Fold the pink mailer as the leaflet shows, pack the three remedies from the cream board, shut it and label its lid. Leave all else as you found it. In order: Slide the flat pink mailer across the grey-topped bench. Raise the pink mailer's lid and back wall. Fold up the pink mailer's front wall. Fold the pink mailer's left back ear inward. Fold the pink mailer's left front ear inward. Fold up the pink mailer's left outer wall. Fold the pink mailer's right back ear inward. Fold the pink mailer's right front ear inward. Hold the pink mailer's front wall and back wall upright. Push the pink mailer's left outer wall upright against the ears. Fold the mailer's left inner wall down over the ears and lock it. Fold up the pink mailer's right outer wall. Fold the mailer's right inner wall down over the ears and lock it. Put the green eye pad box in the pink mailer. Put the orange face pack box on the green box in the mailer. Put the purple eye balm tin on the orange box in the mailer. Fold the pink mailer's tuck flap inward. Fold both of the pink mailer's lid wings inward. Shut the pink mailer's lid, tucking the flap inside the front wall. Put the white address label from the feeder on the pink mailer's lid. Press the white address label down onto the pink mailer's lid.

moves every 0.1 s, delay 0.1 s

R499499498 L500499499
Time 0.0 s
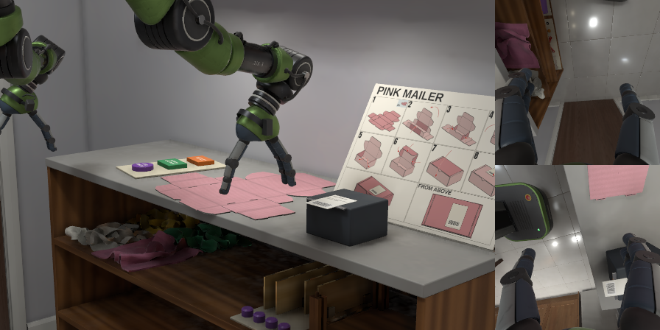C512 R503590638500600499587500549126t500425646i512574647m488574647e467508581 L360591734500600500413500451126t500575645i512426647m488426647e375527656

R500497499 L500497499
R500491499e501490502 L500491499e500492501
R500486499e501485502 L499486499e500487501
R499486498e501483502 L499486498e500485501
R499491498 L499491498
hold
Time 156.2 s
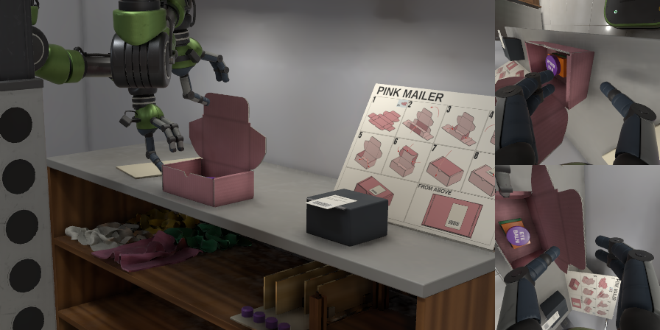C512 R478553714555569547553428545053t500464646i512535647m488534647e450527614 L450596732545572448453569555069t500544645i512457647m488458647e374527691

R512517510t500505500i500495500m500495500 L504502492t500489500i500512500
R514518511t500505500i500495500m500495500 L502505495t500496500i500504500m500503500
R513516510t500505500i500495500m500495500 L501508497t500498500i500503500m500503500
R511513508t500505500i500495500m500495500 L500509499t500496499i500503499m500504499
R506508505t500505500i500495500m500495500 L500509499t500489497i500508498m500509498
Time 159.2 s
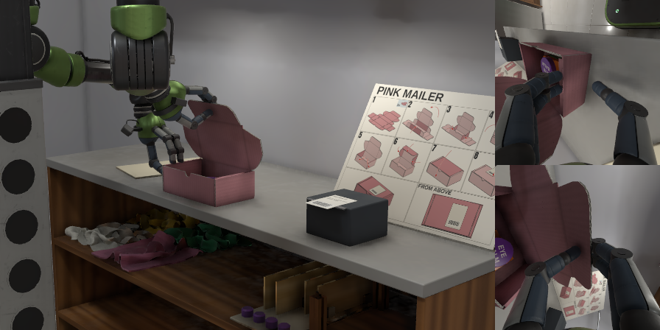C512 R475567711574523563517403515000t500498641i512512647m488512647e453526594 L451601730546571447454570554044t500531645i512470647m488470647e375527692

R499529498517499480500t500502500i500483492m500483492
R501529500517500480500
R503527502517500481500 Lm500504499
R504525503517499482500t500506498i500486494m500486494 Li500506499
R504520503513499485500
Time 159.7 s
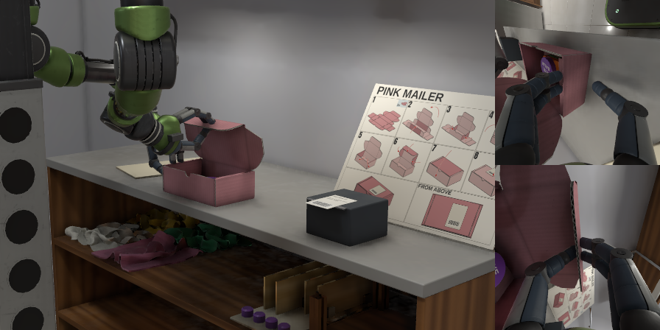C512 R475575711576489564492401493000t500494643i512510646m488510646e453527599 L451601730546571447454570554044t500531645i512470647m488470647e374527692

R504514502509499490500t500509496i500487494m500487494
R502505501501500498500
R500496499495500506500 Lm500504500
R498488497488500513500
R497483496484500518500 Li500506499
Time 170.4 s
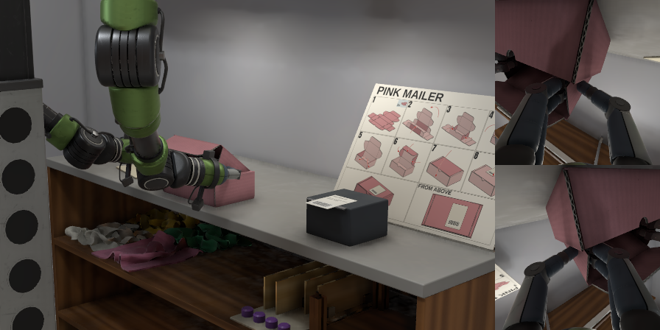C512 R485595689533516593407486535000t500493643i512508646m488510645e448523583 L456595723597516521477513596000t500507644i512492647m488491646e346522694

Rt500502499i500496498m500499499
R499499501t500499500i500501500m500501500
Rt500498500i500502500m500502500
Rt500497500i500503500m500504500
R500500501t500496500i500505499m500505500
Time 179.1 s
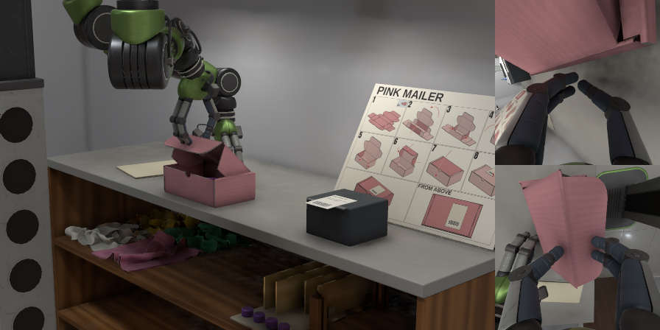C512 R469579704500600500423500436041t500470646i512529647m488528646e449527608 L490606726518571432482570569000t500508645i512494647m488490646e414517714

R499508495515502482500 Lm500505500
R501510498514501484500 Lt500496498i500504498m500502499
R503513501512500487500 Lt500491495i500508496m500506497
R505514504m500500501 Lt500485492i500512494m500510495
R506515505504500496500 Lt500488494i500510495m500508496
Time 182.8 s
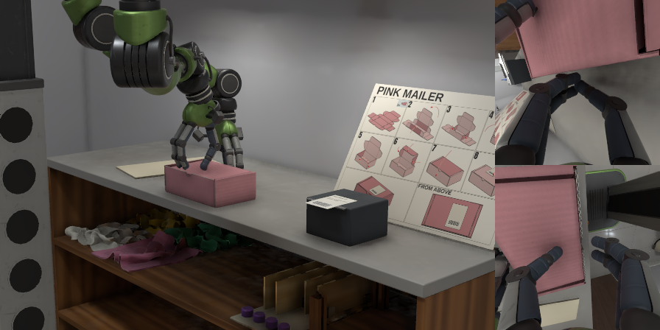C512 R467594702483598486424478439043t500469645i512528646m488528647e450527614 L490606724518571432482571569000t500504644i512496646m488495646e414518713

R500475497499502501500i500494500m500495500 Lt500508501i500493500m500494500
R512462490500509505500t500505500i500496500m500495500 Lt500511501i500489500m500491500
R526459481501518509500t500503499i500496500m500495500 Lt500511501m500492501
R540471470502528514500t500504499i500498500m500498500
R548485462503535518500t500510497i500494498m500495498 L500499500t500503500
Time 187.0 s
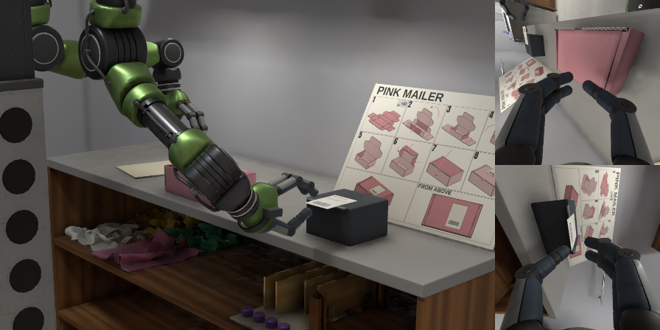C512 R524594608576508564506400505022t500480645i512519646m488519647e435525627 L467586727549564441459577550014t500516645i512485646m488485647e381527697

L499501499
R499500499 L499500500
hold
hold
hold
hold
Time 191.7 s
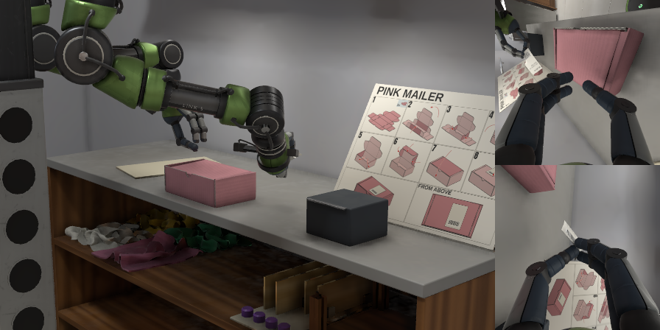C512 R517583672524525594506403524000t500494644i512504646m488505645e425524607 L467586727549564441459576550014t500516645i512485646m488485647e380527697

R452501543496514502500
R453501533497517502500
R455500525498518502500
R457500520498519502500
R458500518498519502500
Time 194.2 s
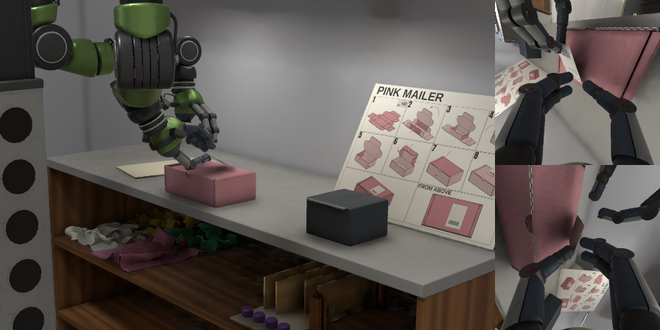C512 R475587698570542558511413549012t500484645i512513646m488513646e453526593 L474585720541570441452571551014t500516645i512485646m488485647e386527699

R499509499494500506500i500502500 L516496484501501507500
R499509498494500507500 L516496484501501507500
R498509498494500507500 L516496485501501507500
R498508498495500506500t500501500 L514497487500501506500
R498506498496500504500t500502500 L511497490500501505500
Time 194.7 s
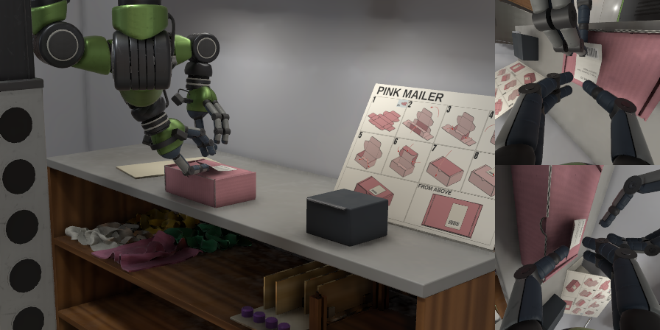C512 R474591698566552554518419556020t500478646i512516646m488516646e452526595 L481584714533574442445565552014t500516645i512485646m488485647e393526701

R498504499498500503500 L506498493
Rt500503500
hold
Rt500503500
hold
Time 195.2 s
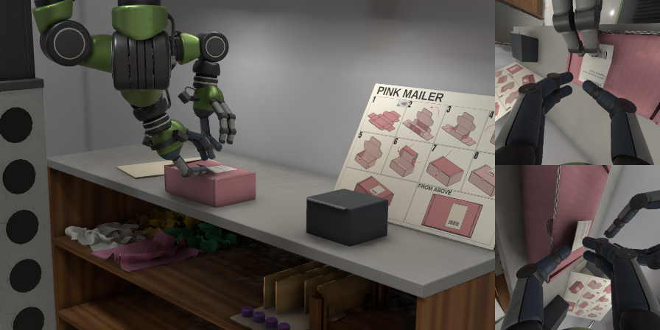C512 R474593698564556552521421558017t500481646i512516646m488516646e451526596 L483583712530576442443563553014t500516645i512485646m488485647e397525702

L499500500
hold
hold
L499500500
hold
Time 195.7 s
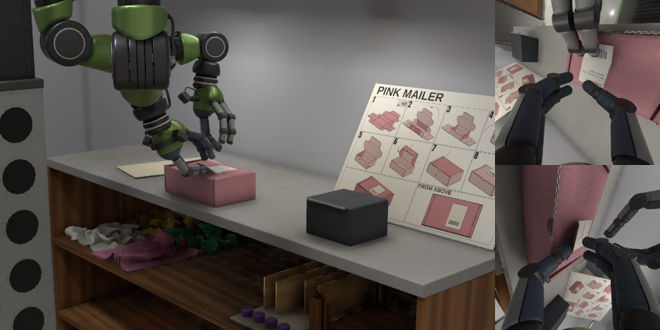C512 R474593698564556552521421558016t500483645i512516646m488516646e451526596 L483584712530575442443563553014t500516645i512485646m488485647e397525702

hold
R498499499 L501502495504500502500
R497499499 L505505489508501504500
R496499498 L509510482512502506500
R496499498 L511513479514502506500
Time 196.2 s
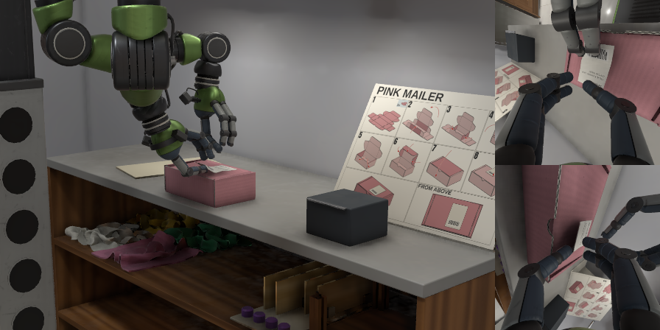C512 R473592698564556552521421558016t500483646i512516646m488516646e451526596 L484585711528579445442559556014t500516645i512485646m488485647e397525702

L511516481511502504500
Rt500499500 L508517485
L505515491502500501500
L501512496
L500510499
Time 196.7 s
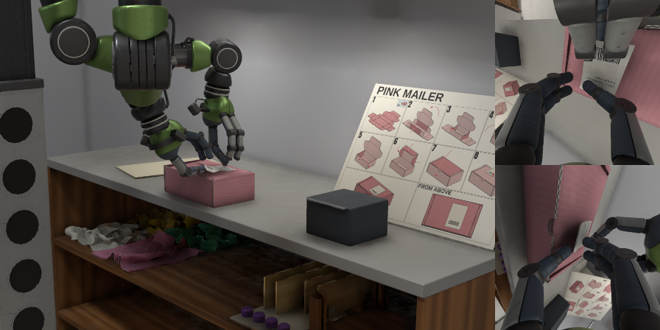C512 R473592697564556552521421558016t500482646i512516646m488516646e452526596 L487591705523586454441550563014t500516645i512485646m488485647e401524700

L499509500
L499507500
L500506499
L500505499
hold
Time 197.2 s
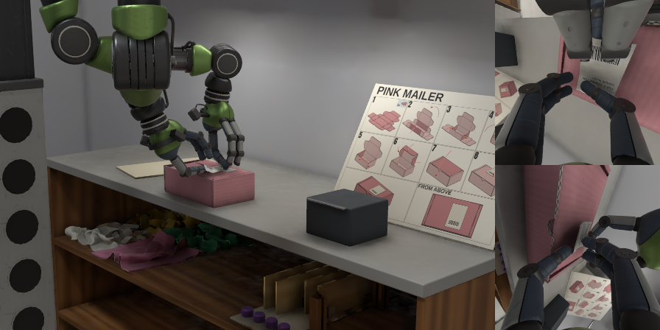C512 R472592697564556552521421558017t500482646i512516646m488516646e452526596 L487594705523586454440550563011t500513644i512485646m488485647e402524700

R498499498 Lt500505502
R495498496 Lt500506503
R492498493t500501500 Lt500508503
R488498489 Lt500508504
R484497486 Lt500510504
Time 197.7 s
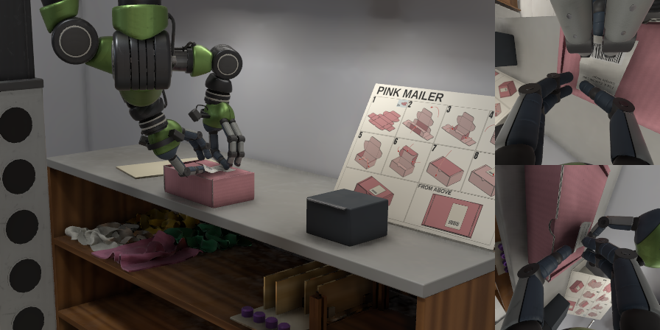C512 R471592697564556552521421558017t500482646i512516646m488516646e452526595 L488594705523586454440550563009t500511644i512485646m488485647e402524700

R483497485 Lt500511504
R484497487 Lt500511504
R486497489 Lt500512504
R491498493 Lt500513504
Lt500513504
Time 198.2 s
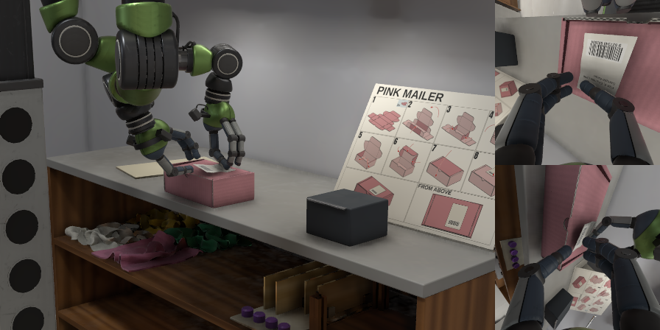C512 R465591691564556552521421558016t500483646i512516646m488516646e455525592 L488594705523586454441550563010t500512645i512485646m488485647e403524700

R498500498 Lt500514504
L498504499
Lt500515504
Lt500516504
hold
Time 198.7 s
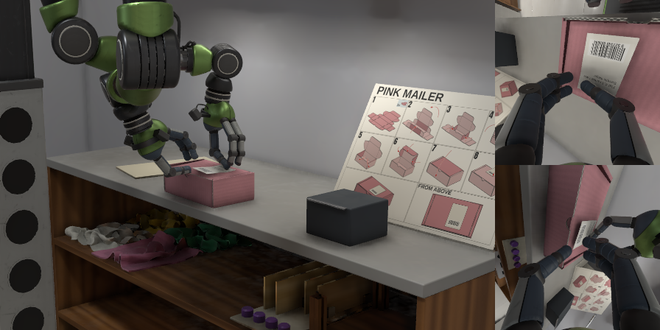C512 R464591691564556552521421558016t500483646i512516646m488516646e455525591 L488594705523586454441550563011t500513645i512485646m488485647e402524700

Lt500516504
R499500501 Lt500517504
R499500502
Lt500517504
Lt500518504
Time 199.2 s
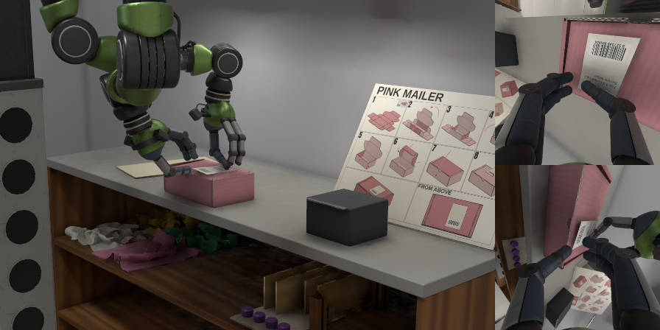C512 R464591691564556552521421558016t500483646i512516646m488516646e455525592 L488594704523586454441550563012t500514645i512485646m488485647e403524700

hold
hold
R497504498505504503500 Lt500518504
R494508497511508506500 Lt500519504
R490514495518512509500
R489518495521514510500
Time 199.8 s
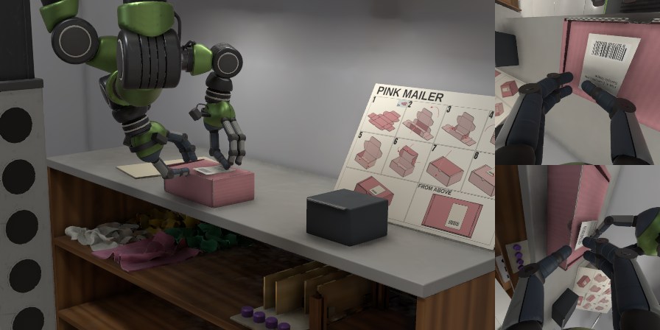C512 R463592690565554553526418552016t500483646i512516646m488516646e455525591 L488594704523586454441550563012t500515645i512485646m488485647e403524700

R491527496518511508500
R496533499511507506500 L496506500t500519504
R501531503505503503500 L493506498
R505524506 L489506495t500520505
R505514505 L484506491500500501500
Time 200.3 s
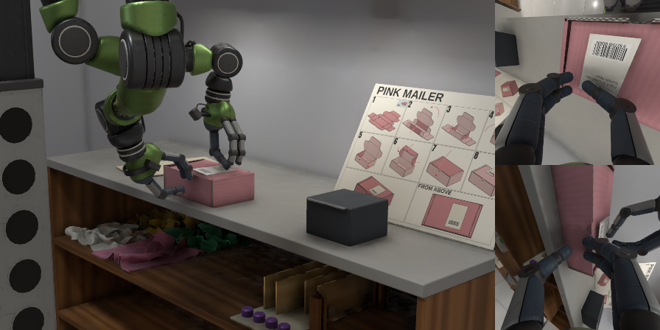C512 R462603690568550554539413532016t500483646i512516646m488516646e457525590 L488594704524586454441550563013t500515645i512485646m488485647e402524700

R503506503 L480506487
L477507484
L476507483t500519504
L476507483
L477508483
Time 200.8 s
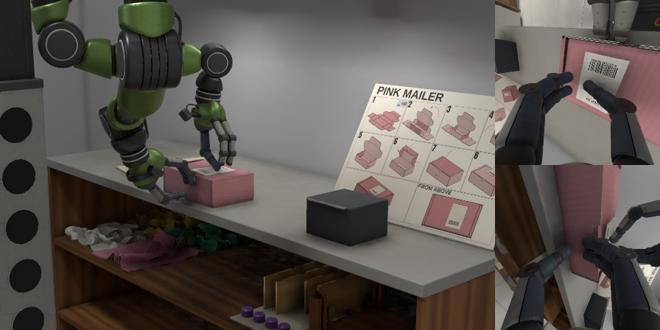C512 R463606691567550555539413532016t500483646i512515646m488515646e456525592 L482593700524586455441550564015t500517646i512485646m488485647e396525698

L478508485t500517503
L482507487
L487500493
Rm500502501 L493492499t500516503
L501491512t500514503
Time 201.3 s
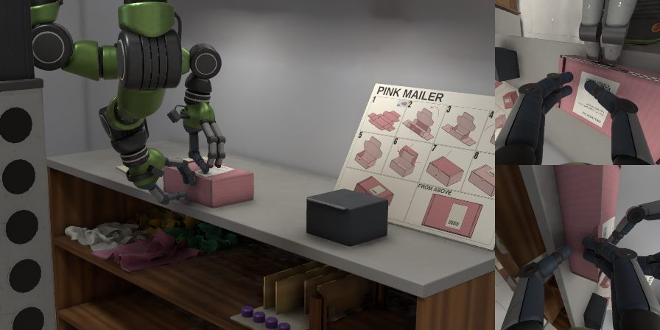C512 R463606691567550555539413532016t500483646i512515646m488515646e456525592 L476593696523586455441550564018t500521647i512485646m488485647e389527696

L509492524t500510502
L515495534t500503501
Rm500502501 L517498536t500498500
L514503530t500491498
L509508521t500487497
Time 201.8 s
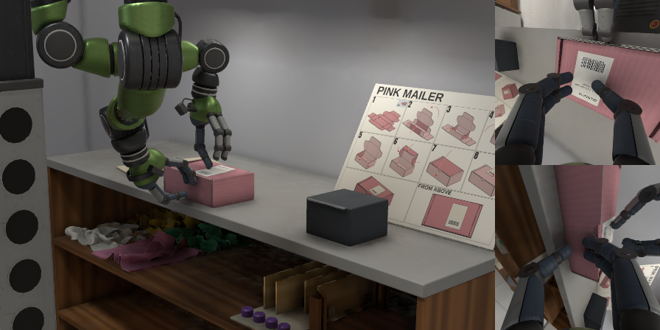C512 R463606691567550555539413532016t500483646i512515646m488516647e456525592 L481591706523586454440550563027t500530649i512485646m488485647e394526698

L504511511t500488497
Rm500501500 L500511504t500492498
Rm500500499 L497508498t500496499
Rm500499499 L494506494t500499500
L489504490
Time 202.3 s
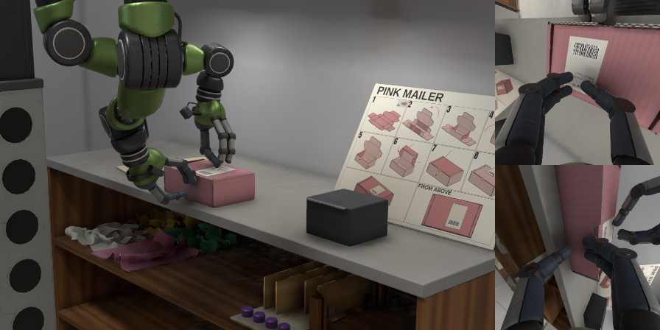C512 R463606691567550555539413532017t500483646i512515646m488517647e456525592 L482594710523586454440550563010t500513644i512485646m488485647e398525700

L485503487t500503501
L481502484t500505502
L480502483t500506502
L479502483t500507502
L480502484t500508503
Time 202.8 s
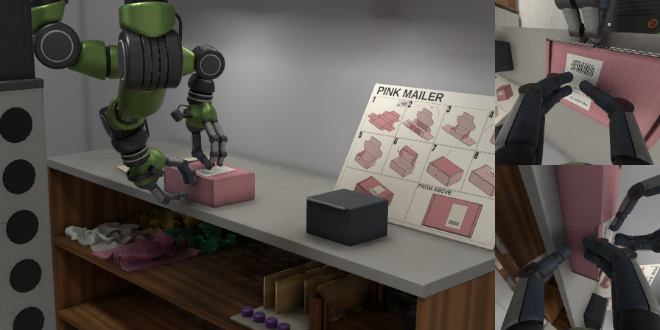C512 R463606691567550555539413532016t500483646i512515646m488516646e456525592 L477595706523586454440550563009t500511644i512485646m488485647e392526698

L483502486t500509503
L486501488t500509503
L490497492t500509503
L493492496t500510503
L495485501
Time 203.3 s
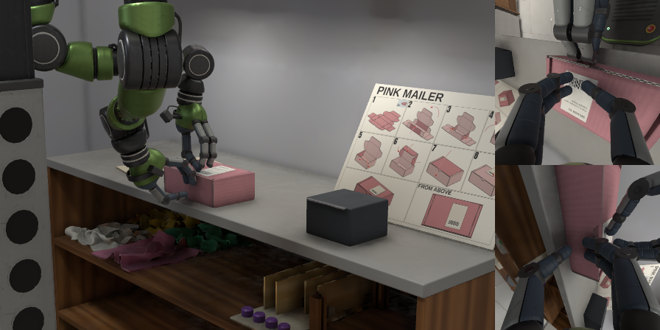C512 R463606691567550555539413532016t500483646i512515646m488516646e456525592 L471594701523586454441550563013t500515645i512485646m488485647e386527696

L497480504
L498483504t500499500
Lt500495499
Lt500494498
hold
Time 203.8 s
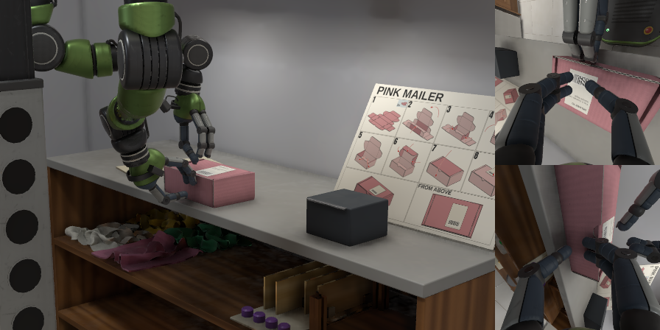C512 R463606691567550555539413532016t500483646i512515646m488516646e456525592 L470589702523586454440550563017t500519647i512485646m488485647e385527696

hold
Lt500499500
hold
L499499499
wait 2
R497498497 L505507491
R495495494 L510515484
R492491490 L510519484
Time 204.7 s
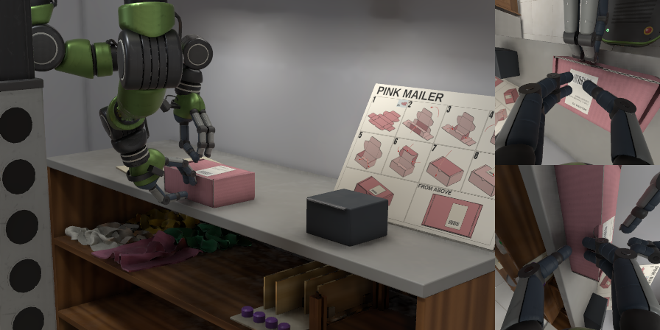C512 R463606691567550555539413532016t500483646i512515646m488516646e456525592 L471589702523586454440550563014t500516646i512485646m488485647e385527696

R490487486500499500500 L506518489
R491485485499496501500 L504512498
R494484485498492502500 L505506503
R498484486497490503500 L510502508
R500485487496488503500 L514501512t500504501
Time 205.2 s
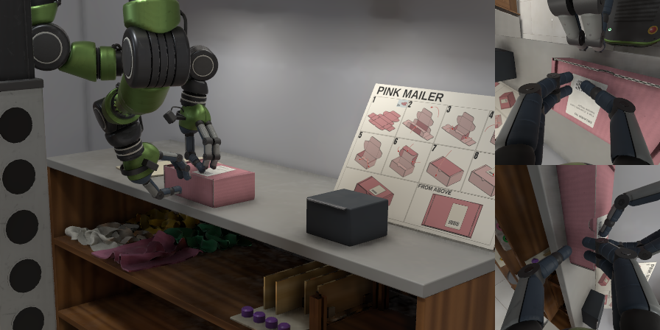C512 R460601686565551557538414534016t500483646i512515646m488516646e459524587 L474595699523586454440550563011t500513644i512485646m488485647e388527696

R502486488496488504500 L518501514t500505502
R502486489497488503500 L518501515t500506502
R502488490497490503500 L518501516t500507502
R501490493498492502500 L518501515t500508503
R500494496 L518501509t500509503
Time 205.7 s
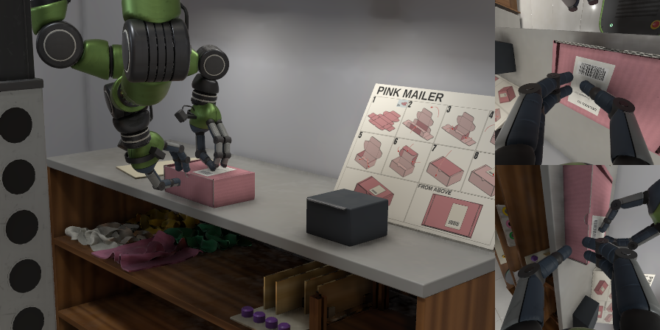C512 R460596681552557563536418544016t500483646i512515646m488516646e460520576 L480594703523586454440550563010t500512644i512485646m488485647e395526698

L519501503
R500499500500499500500 L515502496t500510503
L512503493
L507503494t500510503
L504503496
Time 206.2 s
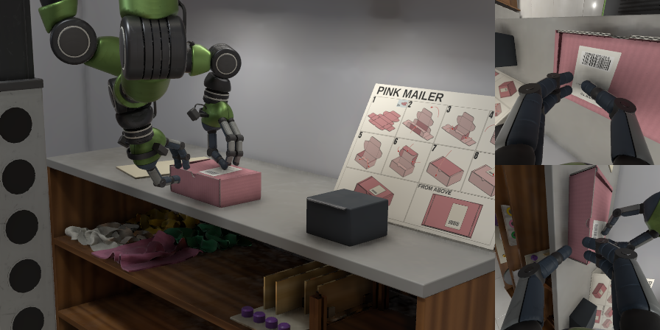C512 R460594680549558565535419547016t500483646i512515646m488516646e459519574 L487594705523586454440549563012t500514644i512485646m488485647e402524700

L501499498t500509504
L499494499t500509504
L497487501
L495481502
L495482502t500502500
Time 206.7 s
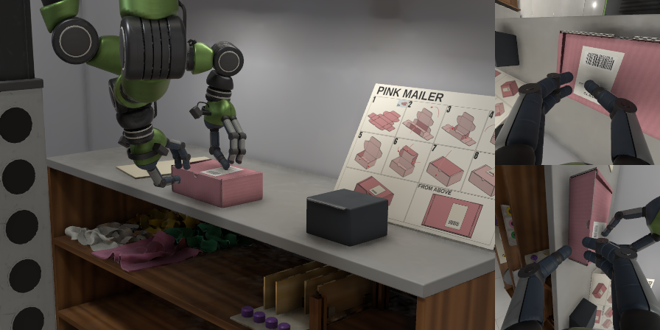C512 R460594680549558565535419547016t500483646i512515646m488516646e459519574 L488592704523586454440549563019t500521648i512485646m488485647e402524700

L496488501t500495498
Lt500493497
Lt500494498
hold
hold
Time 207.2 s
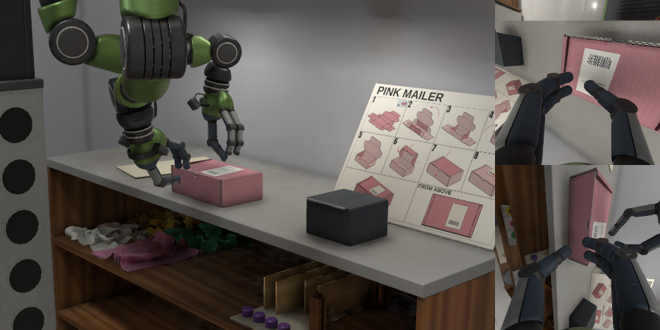C512 R460594680549558565535419547016t500483646i512515646m488516646e459519574 L487588705523586454440550563016t500518646i512485646m488485647e401524700

R499497498499499500500t500492500i500509500m500508500 L509496494497500497500t500508500i500491500m500491500
R499494496499498501500t500483500i500517500m500516500 L519493489494500495500t500516500i500483500m500483500
R499491493498496501500i500516500m500516500 L523495488492499493500t500516500i500483500m500483500
R500488492498495502500 L520500492491499493500
R500486490497494502500i500505500 L512507496
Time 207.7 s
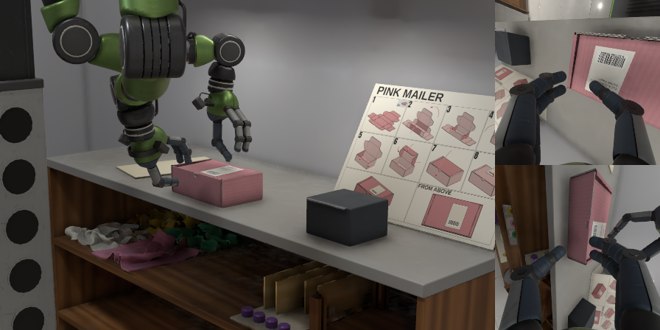C512 R460593680547559565535420548042t500470646i512528646m488528647e459519572 L492586702526583450442555561040t500529646i512472647m488473647e403523700

R500484491497494502500 L506510499
R500485490497494501500 L502510500
R500485490497494501500 L500509500
R500485491497494501500 L499508500500500499500
R500485491497495502500 L498506500
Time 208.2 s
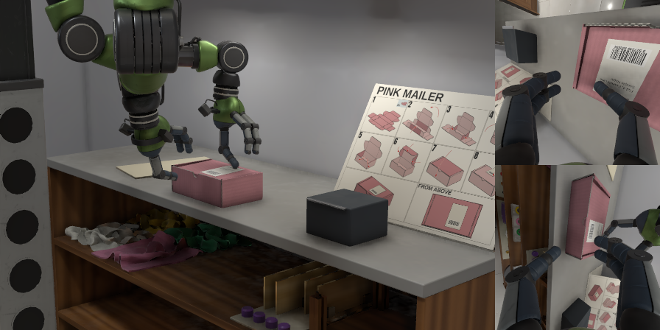C512 R460587676540563566533423554050t500466646i512533646m488533647e457516566 L495590701530578446444561557050t500534646i512467647m488467647e406523701

R500487492497495502500 L498505500t500501500
R500490493 L498503500
R500493496 L499495499t500504500
R500496498499499500500 L496486501500499500500t500505501
L484475509503498499500t500505501
